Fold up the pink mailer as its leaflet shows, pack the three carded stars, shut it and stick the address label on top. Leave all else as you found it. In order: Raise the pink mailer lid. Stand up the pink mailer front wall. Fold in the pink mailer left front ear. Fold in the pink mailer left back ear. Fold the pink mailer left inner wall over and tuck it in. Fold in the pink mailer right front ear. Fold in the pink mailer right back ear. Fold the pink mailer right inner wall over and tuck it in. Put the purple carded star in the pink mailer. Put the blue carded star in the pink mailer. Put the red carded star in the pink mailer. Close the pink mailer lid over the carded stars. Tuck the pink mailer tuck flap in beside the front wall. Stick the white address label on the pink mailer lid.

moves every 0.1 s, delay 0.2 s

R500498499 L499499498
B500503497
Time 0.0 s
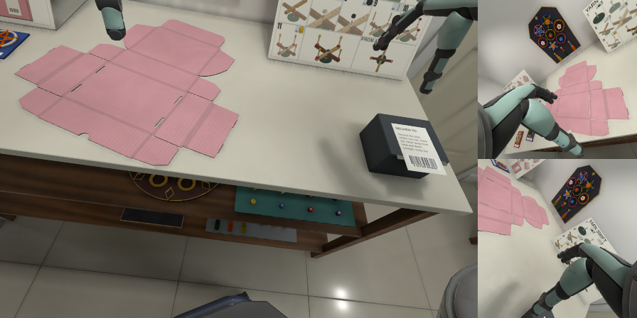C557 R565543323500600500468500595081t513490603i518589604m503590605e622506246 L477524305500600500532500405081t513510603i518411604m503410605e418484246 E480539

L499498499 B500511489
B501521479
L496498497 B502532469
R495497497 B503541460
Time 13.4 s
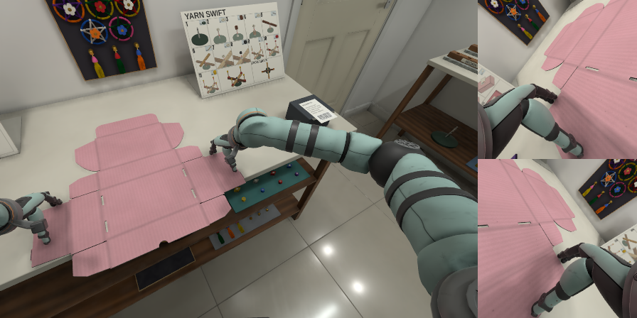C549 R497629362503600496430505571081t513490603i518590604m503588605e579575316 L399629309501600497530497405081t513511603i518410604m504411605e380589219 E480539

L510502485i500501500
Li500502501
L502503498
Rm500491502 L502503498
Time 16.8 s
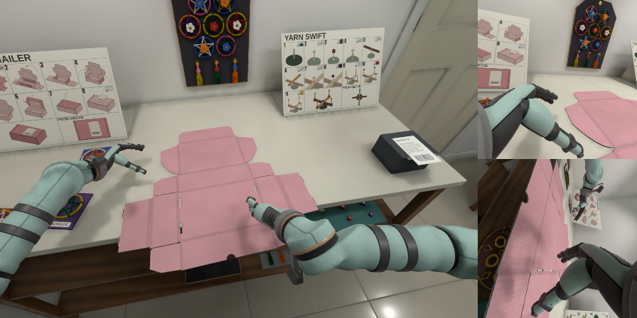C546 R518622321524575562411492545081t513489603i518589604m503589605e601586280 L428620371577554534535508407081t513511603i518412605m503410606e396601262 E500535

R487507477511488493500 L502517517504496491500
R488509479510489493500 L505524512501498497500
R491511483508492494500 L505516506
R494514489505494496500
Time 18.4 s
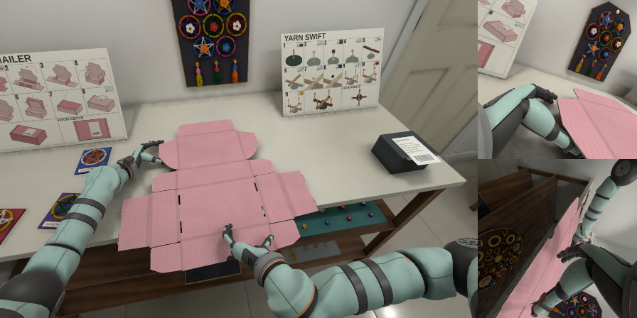C546 R506627314519551584402502520081t513489603i519589604m503589605e592593281 L439629385583538542542507410081t513511603i518412605m503410606e414606273 E500535

R480501527506500494500
R487507516503500496500
R495512507
R500514501501499500500
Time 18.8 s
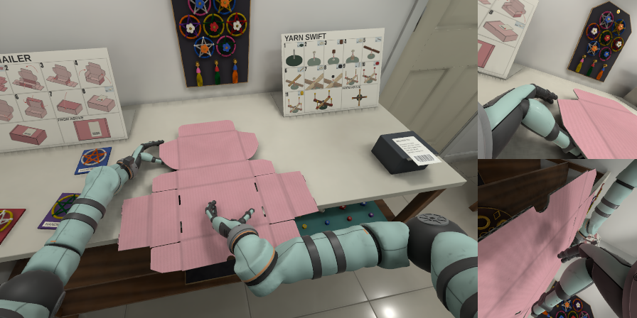C546 R496626329523540589403511521081t513489603i518589604m503589605e579589289 L439630385583537542542507410081t513511603i518412605m503410606e415605273 E500535

R501510499i502500500 L501498499
Ri503501500 Lt502500500
Ri506501500
Ri507501500
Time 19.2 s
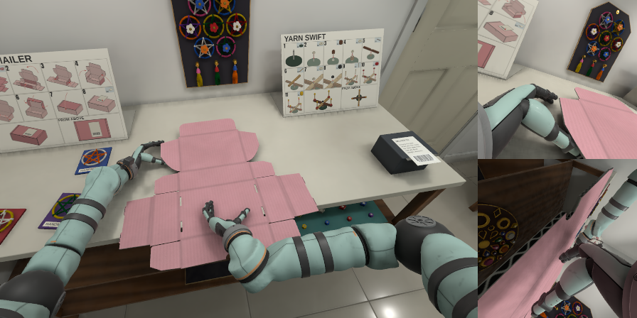C546 R494631331523537590403511520081t513489603i513588604m503589605e577591289 L439630385583537542542507410081t511510603i518412605m503410606e415606273 E500535

Ri508501500 L502498500t502502500
Ri509501500 L510496500500501499500
Ri510501500 L519493500500502499500
Ri511502500 L522491499499502500500t503501500
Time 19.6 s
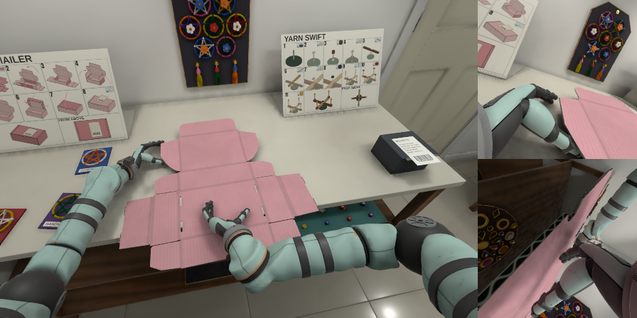C546 R494631331522538590403510520081t513489603i512588604m503589605e577591289 L439630385583537542542507410081t512510603i518412605m503410606e415606274 E500535

Ri511502500 L521489497499503499500
Ri512502500 L519486493499506499500t503500500
L517484488498508499500t504500500
Ri513503499 L515480482497510498500
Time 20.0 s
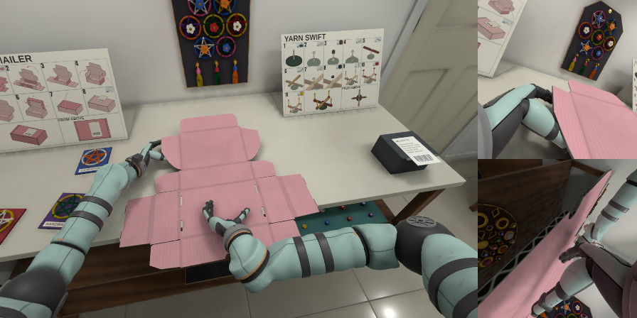C546 R494630331522537590403510520081t513489603i513588604m503589605e577591289 L447627385585536538539506408081t512511603i518412605m503410606e415606274 E500535

L512477477497511497500t505503500
Ri514504498 L510476474496508497500t505505499
Ri513503499 L508478472495504497500
Ri513501499 L508484469494502498500t505507498
